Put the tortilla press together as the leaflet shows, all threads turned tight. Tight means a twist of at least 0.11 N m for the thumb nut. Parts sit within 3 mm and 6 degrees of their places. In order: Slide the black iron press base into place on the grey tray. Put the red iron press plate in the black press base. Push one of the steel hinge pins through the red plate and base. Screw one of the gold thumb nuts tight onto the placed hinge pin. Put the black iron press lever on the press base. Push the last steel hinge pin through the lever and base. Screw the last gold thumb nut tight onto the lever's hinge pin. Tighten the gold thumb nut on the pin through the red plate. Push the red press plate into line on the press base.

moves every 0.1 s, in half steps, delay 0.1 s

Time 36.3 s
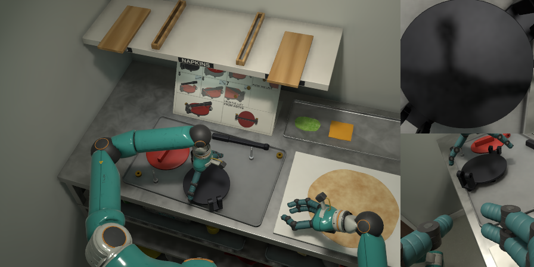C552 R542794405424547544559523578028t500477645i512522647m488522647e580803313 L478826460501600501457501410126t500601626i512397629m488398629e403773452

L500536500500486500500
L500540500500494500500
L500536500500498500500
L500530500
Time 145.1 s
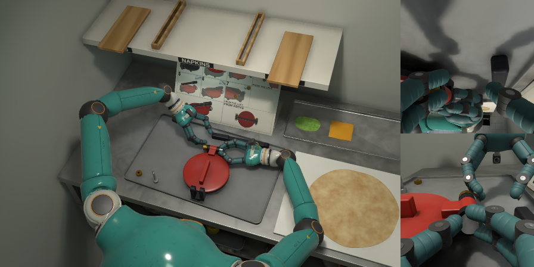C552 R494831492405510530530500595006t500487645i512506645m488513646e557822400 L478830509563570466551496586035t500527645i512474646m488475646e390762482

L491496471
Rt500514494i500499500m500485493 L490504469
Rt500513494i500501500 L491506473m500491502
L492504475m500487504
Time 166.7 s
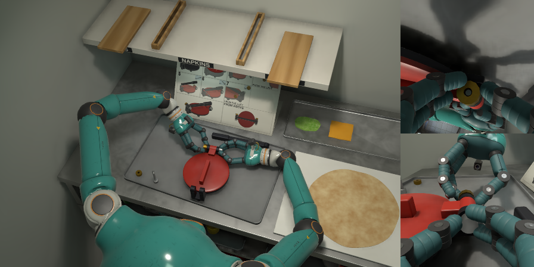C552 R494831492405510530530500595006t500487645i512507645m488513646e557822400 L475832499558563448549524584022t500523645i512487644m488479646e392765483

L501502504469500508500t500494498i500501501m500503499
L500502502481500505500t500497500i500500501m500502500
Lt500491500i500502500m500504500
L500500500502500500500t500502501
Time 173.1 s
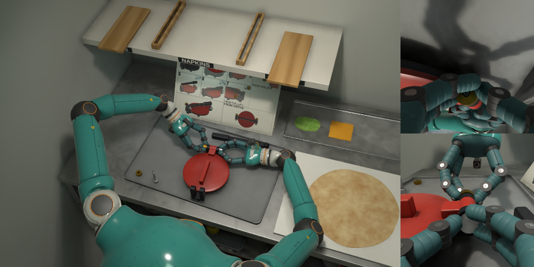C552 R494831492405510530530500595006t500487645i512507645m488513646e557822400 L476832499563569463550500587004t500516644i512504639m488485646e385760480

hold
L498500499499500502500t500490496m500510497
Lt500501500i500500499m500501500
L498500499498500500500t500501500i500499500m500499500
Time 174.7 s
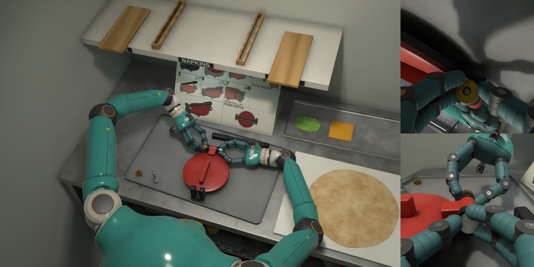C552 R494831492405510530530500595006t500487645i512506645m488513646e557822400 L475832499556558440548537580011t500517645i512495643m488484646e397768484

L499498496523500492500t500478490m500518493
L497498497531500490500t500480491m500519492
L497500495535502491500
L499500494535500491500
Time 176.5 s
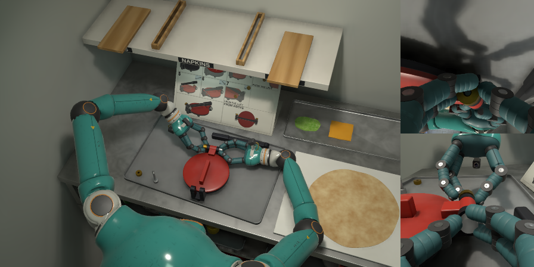C552 R494831492405510530530500595006t500487645i512507645m488513646e557822400 L475832499562568459550506586012t500520645i512501639m488481646e386761481

L503502503469500510500t500505501i500482506
Rt500517491m500483491 L501502504469502510500t500498501i500491506m500504500
L501502504467500510500t500492500i500494504m500507500
L500502502469500508500t500494498i500501500m500504499
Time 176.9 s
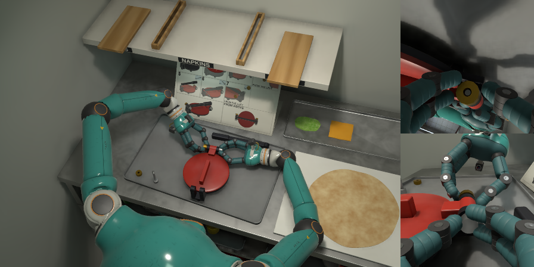C552 R494831492405510530530500595006t500487645i512507645m488513646e557822400 L475832499556561444548531582019t500521646i512487646m488482646e395766483

L500502502483500504500t500499500i500501501m500502501
Rt500518491 Lt500494498i500504499m500504499
Rm500482491 L500500500t500485495i500510497m500511496
L500500500504500499500t500477490i500516493m500517493
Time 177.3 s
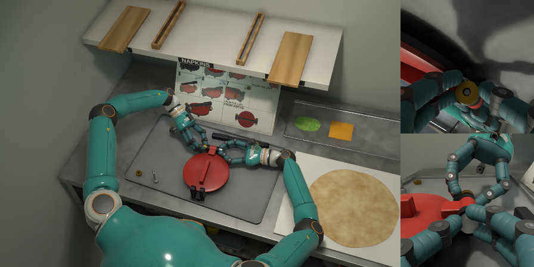C552 R494831492405510530530500595006t500487645i512507645m488513646e557822400 L475832499555557439548538579014t500518645i512490645m488483647e397769484

L500500498514500497500t500478490m500517493
L499498496525500492500t500478490i500509496m500519493
L499498494531500490500m500520492e466464488
L499500494533502490500
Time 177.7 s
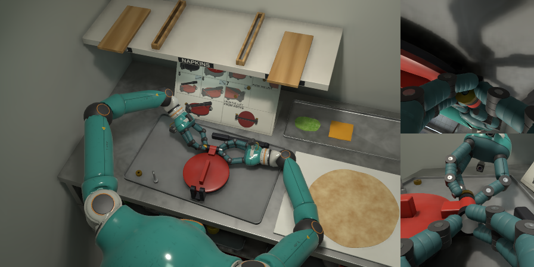C552 R494831492405510530530500595006t500487645i512506645m488513646e557822400 L476832500559563449549523584005t500515644i512503640m488483646e392764483

L499502494535502491500
L498502492533500492500
L497504495519500495500
hold
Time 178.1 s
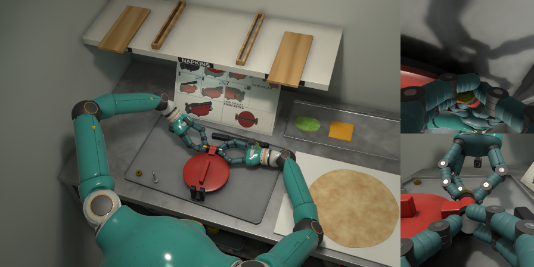C552 R494831492405510530530500595006t500487645i512507645m488513646e557822400 L475831500563569463550501587004t500515644i512503640m488483646e385759480

L499504496
hold
Lt500486494m500516494
Lt500495498m500505498
Lt500501500i500499500m500499500
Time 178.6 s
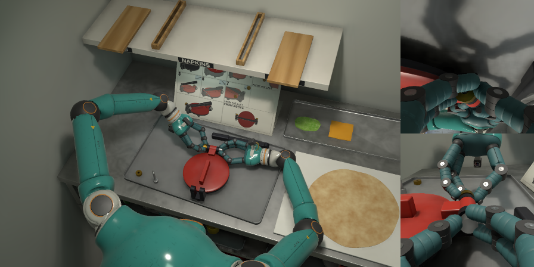C552 R494831492405510530530500595006t500487645i512507645m488513646e557822400 L476831500563569463550501587004t500515644i512503640m488483646e385759480

L499504496498500500500t500502500i500497500m500498500
L499504496496500501500t500502499i500496500m500497500
L501504498487502505500t500503500i500495501m500496500
L502502500475502508500t500505500i500484504m500496500
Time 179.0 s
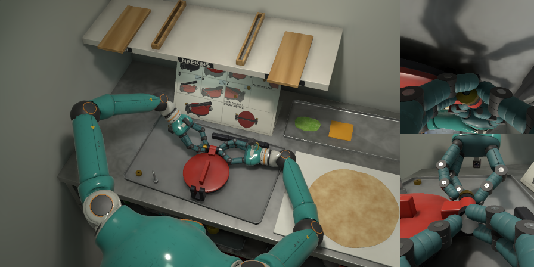C552 R494831492405510530530500595006t500487645i512507645m488513646e557822400 L475832499562568461550504587011t500519645i512501639m488481646e387760481

L502502501469500508500t500505500i500482505m500498500
L501502504469500508500t500502501i500491506m500504500
L501502504469500510500t500501500i500496504m500510500
L501502504469500510500t500501500i500500502
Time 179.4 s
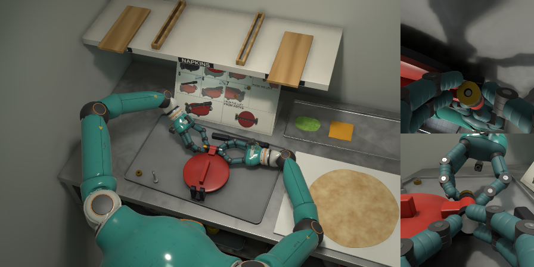C552 R494831492405510530530500595006t500487645i512507645m488513646e557822400 L475832499557562446549527583023t500524645i512486645m488480646e394766483

L500502502481500507500t500501500i500502501m500505500
Lt500498500i500501500m500501499
L500500502502500500500t500491498i500506498m500506497
L500502502506500499500t500482494i500512495m500512495
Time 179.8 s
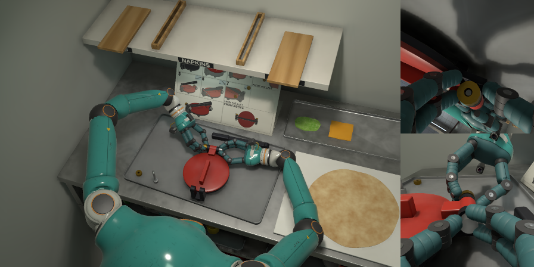C552 R494831492405510530531500595006t500487645i512507645m488513646e557822400 L475832499555557439548538579020t500523645i512487647m488485647e397768484

L500500500513500495500t500478491i500516493m500517493
L500498500523500492500t500487495i500508497m500513495
L500498498531500490500t500491497i500502500
L499498496533500490500t500489496i500499501m500515495e462468487
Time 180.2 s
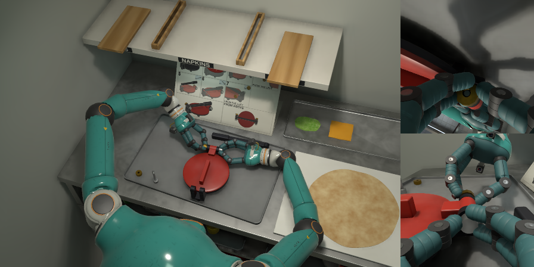C552 R494831492405510530530500595006t500487645i512507645m488513646e557822400 L475832499557562447549526583007t500517644i512500641m488485646e392765483

L499500496533500492500t500486495i500501500m500517494
L500500498531500492500t500483493i500504498m500518493
L500500498519500493500t500481491i500505497m500520491
L500500498508500498500
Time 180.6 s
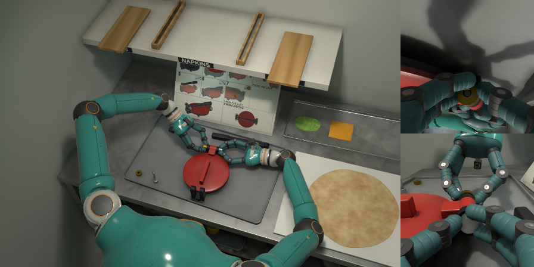C552 R494831492405510530530500595006t500487645i512507645m488513646e557822400 L475832499562569462550502586007t500517644i512501641m488485646e385760480

Lt500480491i500504498m500522491
Li500502500
Lt500485494i500501500m500517494
L500502498498500500500t500495498i500499500m500506498
L500502498496500501500t500501500i500498500m500499500
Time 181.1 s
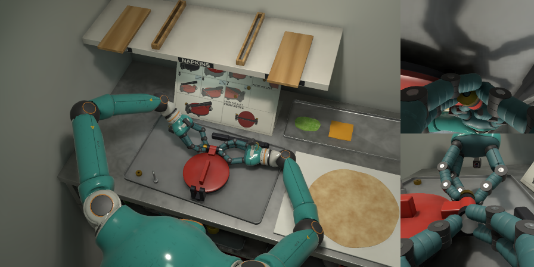C552 R494831492405510530530500595006t500487645i512507645m488513646e557822400 L475832500562569463550500586005t500517644i512505639m488485647e385760480

Lt500502500i500496501m500498500
L500502500496500501500t500503500i500495501m500497500
L500500502484500504500t500503500i500495501m500496500
L501500504475500506500i500496500
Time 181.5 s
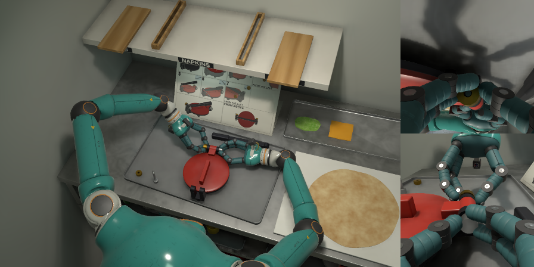C552 R494831492405510530531500595006t500487645i512507645m488513646e557822400 L475832499562568461550504586012t500521645i512501640m488483647e387761481

L503500503471500509500t500502500
L503502503469500510500t500497501i500489507m500505500
L501502504467500510500t500490501i500490507
L500502502467500510500
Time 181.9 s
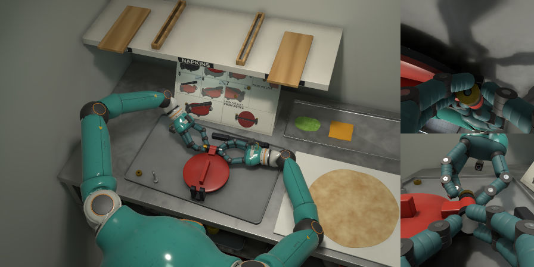C552 R494831492405510530531500595006t500487645i512507645m488513646e557822400 L475832499557562446549527583016t500521645i512495643m488482647e395766483

L500500502481500505500t500498500m500502500
Lt500493496i500505498m500508497
L501500498502500500500t500486493i500512495m500515494
L502500500506500499500t500483492i500513494m500516493
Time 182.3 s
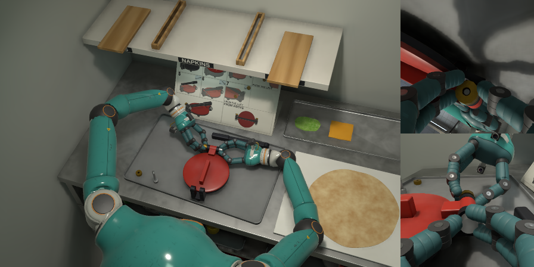C552 R494831492405510530530500595006t500487645i512507645m488513646e557822400 L475832499555557439548538579013t500518646i512491646m488484647e397769484

L500498498514500497500t500482492i500511495m500517493e486478495
L500498498523500492500t500482492m500518493
L499498496531500490500t500481491i500504498m500519492
L499498496533500490500
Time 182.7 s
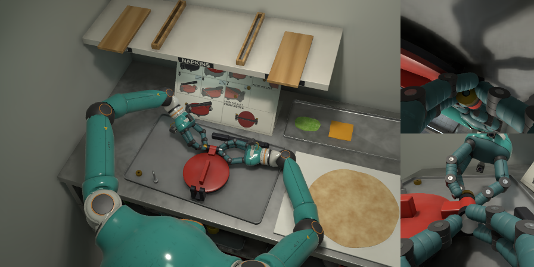C552 R494831492405510530530500595006t500487645i512507645m488513646e557822400 L476832500557562447549526583005t500516645i512503641m488484647e392764483

L497498497533500490500t500482492i500501500m500518493
L497498497531500492500
L499498496521500495500
L500500498
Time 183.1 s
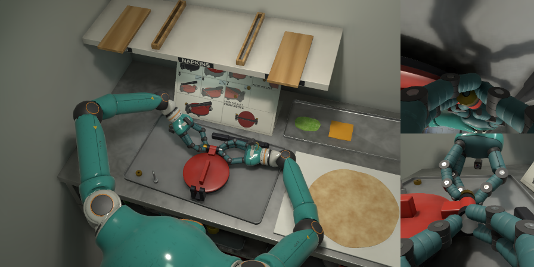C552 R494831492405510530530500595006t500487645i512507645m488513646e557822400 L475832500562569462550503587004t500516645i512505640m488485646e385760480

Lt500483493i500499501m500516494
Lt500484493
Lt500488495m500512496
Lt500496499m500504499
L500500498498500500500t500501500i500500499m500499500
Lt500502500i500498500m500498500
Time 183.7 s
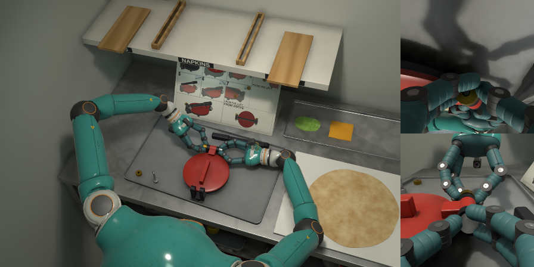C552 R494831492405510530530500595006t500487645i512507645m488513646e557822400 L475832500562569463550501587006t500518646i512504641m488484647e385760480

L500502500496500501500t500503499i500497500m500497500
L500502500484500504500t500503500i500495501m500496500
L500502502475500508500t500506500i500482504m500495500
L503500503471500509500t500506500i500480505m500497500
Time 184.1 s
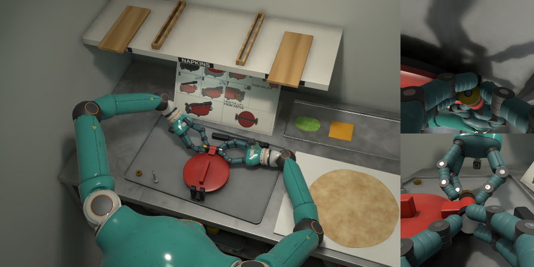C552 R494831492405510530531500595006t500487645i512507645m488513646e557822400 L475832499560566456550512586015t500522645i512498642m488480647e388762481

L503502503469500510500t500496500i500490505m500505500
L501502504467500510500t500489500m500505500e544524512
L501502504469500508500t500488500m500505500
L500502502481500505500t500500499m500506500
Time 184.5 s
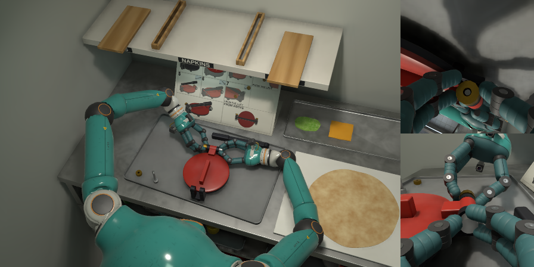C552 R494831492405510530530500595006t500487645i512507645m488513646e557822400 L475832500556558441548535580016t500518646i512487647m488482647e397767484

Lt500496498i500503499m500506498
L500500498502500500500t500487494i500509496m500513495
L500500500506500499500t500478490i500515493m500517492
L500500500514500497500t500476489i500515493m500518492
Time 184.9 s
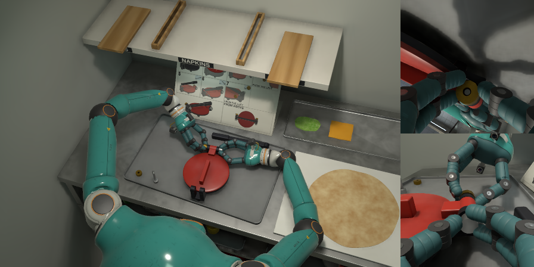C552 R494831492405510530530500595006t500487645i512507645m488513646e557822400 L475832500556558440548537580011t500517645i512495644m488484647e397768484

L500500498523500494500m500519492
L497498497531500490500i500505498m500521491
L497498495533500490500
L497498495535500491500t500481491i500500501
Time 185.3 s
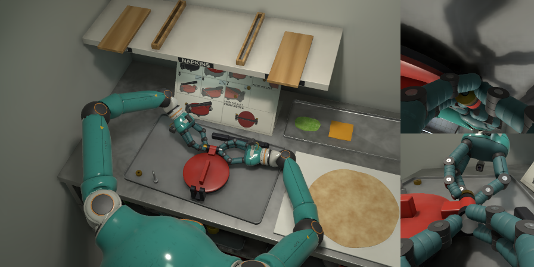C552 R494831492405510530530500595006t500487645i512507645m488513646e557822400 L476832500560565453549517585004t500515644i512505639m488484646e390763482

L497500495533500492500m500520492
L497500497519502493500
L498500499508502498500
L500500498t500482492i500499500m500518493
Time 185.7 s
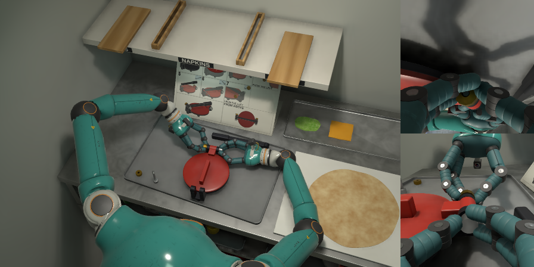C552 R494831492405510530530500595006t500487645i512507645m488513646e557822400 L476832500562569463550501586004t500515645i512504640m488484646e385760480

L500500498500500500500
Lt500483492
Rt500519490 Lt500487494m500513495
Lt500495498m500505499
Lt500501500m500499500
L498500499498500500500t500502500i500498500m500498500
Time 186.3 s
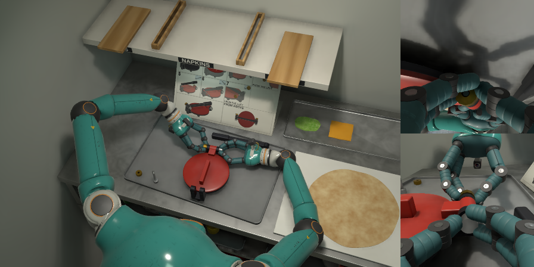C552 R494831492405510530530500595006t500487645i512507645m488513646e557822400 L475832500562569463550501587006t500517645i512503640m488484646e385760480

Lt500503500i500497501m500497500
L500500500496500501500t500503500i500495501m500496500
L502500500494500501500t500505500i500483504m500496500
L502500501484500504500t500506500i500481505
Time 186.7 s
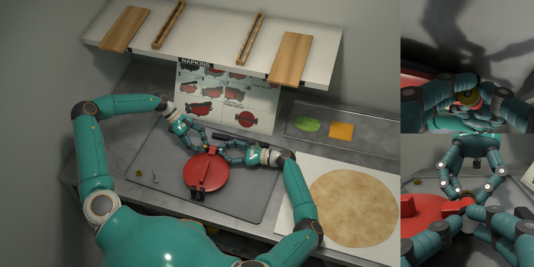C552 R494831492405510530531500595006t500487645i512507645m488513646e557822400 L475832499562568461550505586015t500521645i512498642m488480646e386761481

L501500504475500508500t500503500i500483504e533510510
L501502504471500509500t500499500i500489503
L501502504469500510500t500498500
L500502502469500510500i500496501
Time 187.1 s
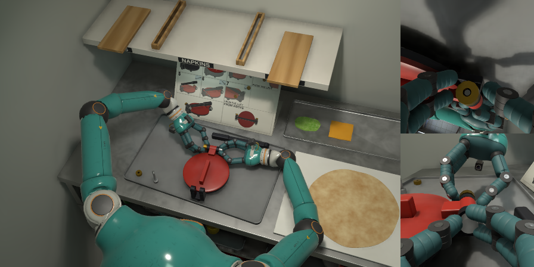C552 R494831492405510530531500595006t500487645i512507645m488513646e557822400 L475832500557562447549526583026t500523645i512481646m488478646e393764483

L502500501471500507500
L500500502483500504500
hold
L500500500
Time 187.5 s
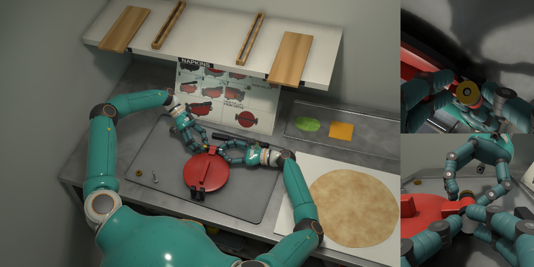C552 R494831492405510530530500595006t500487645i512507645m488513646e557822400 L475832499555557439548539579027t500523645i512479646m488478646e398768484

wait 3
L500502500
Lt500496500i500504500m500504500
Lt500492500i500507500m500507500
Lt500494499i500504499m500504499
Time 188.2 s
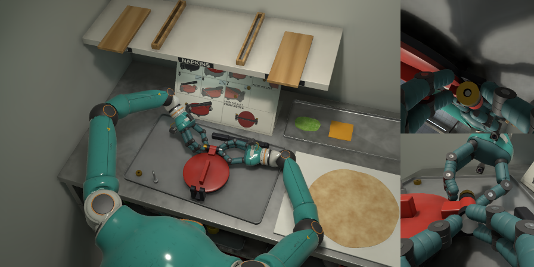C552 R494831492405510530530500595006t500487645i512507645m488513646e557822400 L475832499555557439548539579022t500520645i512481647m488481646e398768484

Lt500488495i500509497m500509497
Lt500482491i500512494m500513494
Lm500513495
Lt500482491i500509496m500514494
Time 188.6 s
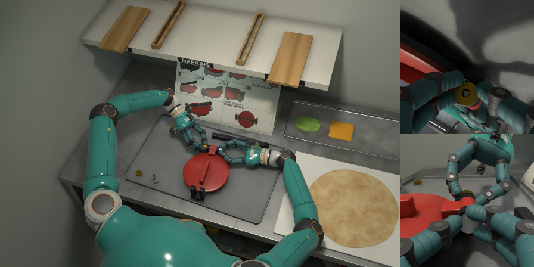C552 R494831492405510530530500595006t500487645i512507645m488513646e557822400 L476832500555557439547538579012t500517644i512493642m488483646e398768484

Lm500515494
Lt500480491i500505499m500518493
L498498499502500500500i500503500
hold
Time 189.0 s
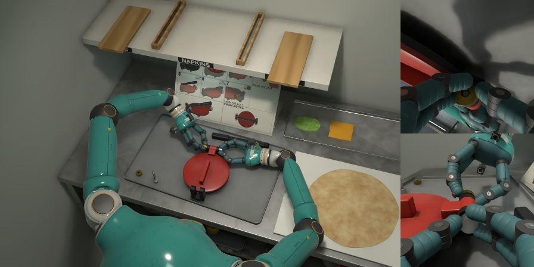C552 R494831492405510530530500595006t500487645i512507645m488513646e557822400 L476832500555557440547538579008t500516644i512498640m488483646e398768484

hold
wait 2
L497498497513502495500
L497498497525502492500
L497498497531500492500
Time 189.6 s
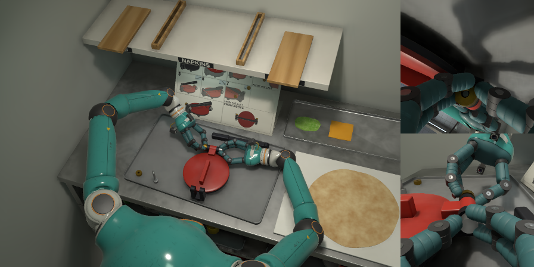C552 R494831492405510530530500595006t500487645i512507645m488513646e557822400 L476832500557560443549531582008t500516644i512499640m488483646e394766483

L497498495533500492500
L497498495534500489500e464468486
L497498495533500490500
L497498497519500495500
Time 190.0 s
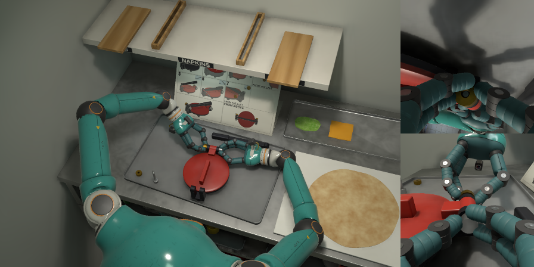C552 R494831492405510530530500595006t500487645i512507645m488513646e557822400 L476832500561568459550507586007t500515644i512499640m488484645e387760480

L499500496
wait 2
Rt500510496i500500501m500490496 Lt500491496m500509497
Rt500499500i500499500m500499500 Lt500501500m500501500
Rt500498500i500502500m500502500 Lt500502500i500498500m500499500
Rt500498500i500504500m500503500 Lt500502500i500497500m500497500
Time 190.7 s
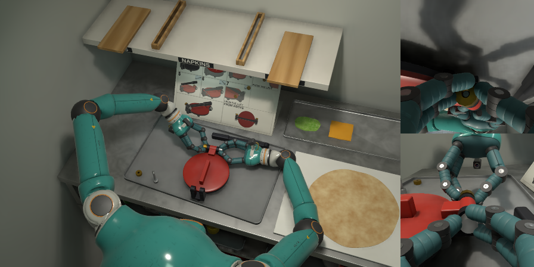C552 R494831492405510530531500595008t500485645i512506645m488513646e557822400 L475832500562569463550502587009t500517644i512499640m488484646e386759480

Rt500498499i500505500m500504499 Lt500502500i500495501m500496500
Rt500495500i500511501m500506500 Lt500504500i500488503m500494500
Rt500494499i500511501 Lt500506500i500485504m500497500
Rt500495500i500509501 L500500500502500500500t500506501i500486505m500498501
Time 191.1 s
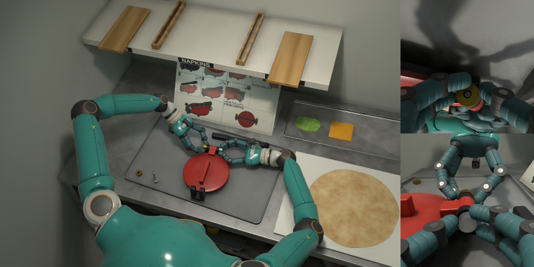C552 R494831492405510530531500595018t500481645i512513645m488518646e557822400 L475832499562569463550502587018t500521645i512492642m488479646e386759480

Rt500498500i500505501 Lt500502501i500489504m500499501
hold
R502500500 L498498500i500496501
R506498499 L497494503
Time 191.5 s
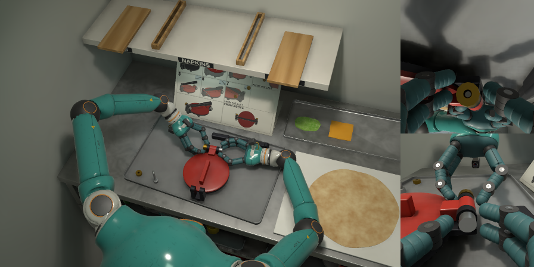C552 R494831492405510530531500595025t500478645i512520646m488520646e557822400 L475832499562569463550501587029t500524645i512479646m488477646e385759480

R515498494 L491488506
R523498492 L487480507i500499500
R525490492 L484466510
R523478492 L481452513
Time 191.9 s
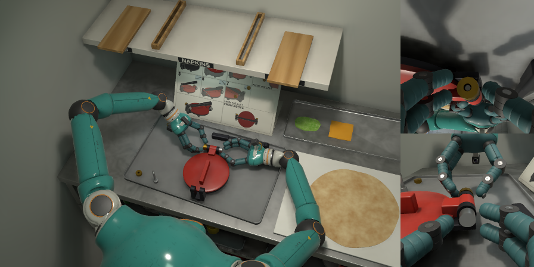C552 R498831491405510530531500595025t500478645i512520646m488520646e559821398 L473828501562569463550501587029t500524645i512478647m488477647e383757479

R521464493 L480442511
R516450496 L480440511
R512442497 L484448510
R510440498 L487464507
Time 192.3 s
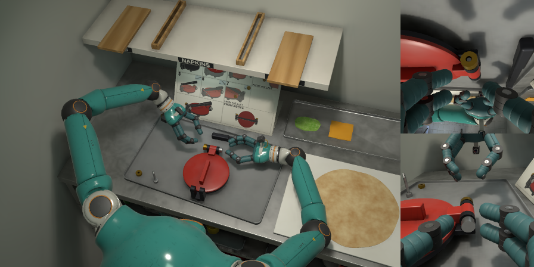C552 R502822490405510530531500595025t500478645i512520646m488520646e563817397 L469816503562569464550501587029t500524645i512477647m488477647e379753476

R508450498e518470500 L495480503
R506466499e513476501 L499492502
R504478499e506490501
hold
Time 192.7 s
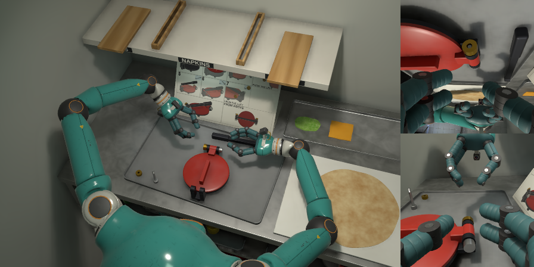C552 R504812489405511530531500595025t500478645i512520646m488520646e566812397 L467812504562569464550501587029t500524645i512477647m488477647e379752476

hold
hold
hold
R505500488 L504502499504506499500
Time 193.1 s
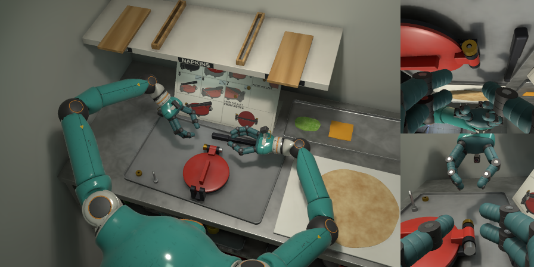C552 R504811489405511530531500595025t500478645i512520646m488520646e566812397 L467812504562569464550501587029t500524645i512477647m488477647e379752476

R512496474 L508504498510512500500
R524494457 L514504497520522499500
R532490439500498502500 L517506496529530499500
R540488420 L521510493533538500500e530488503
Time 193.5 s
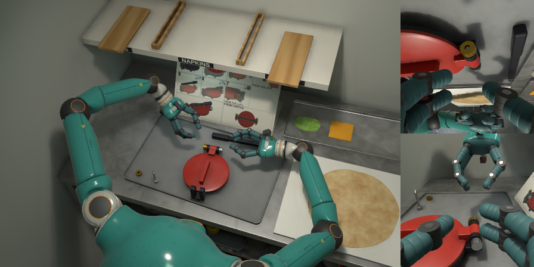C552 R508810482405510531531500595025t500478645i512520646m488520646e572814388 L470813504558573464560491579029t500524645i512477647m488477647e382752477

R544486413e538514419 L525510492537544499500e536486505
R542486418 L525510494539546499500e536488505
R532492430498500500500 L524514496537548501500
R523488451 L526508498537550501500
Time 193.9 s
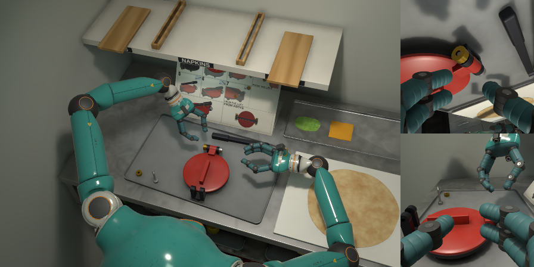C552 R517808464405510530531500595025t500478645i512520646m488520646e580815371 L475816502546583468582473550029t500524645i512477647m488477647e390749478

R515496470 L526512498535550502500
R509498485 L526512498533550500500
L526512498531552501500
L529512499530552503500
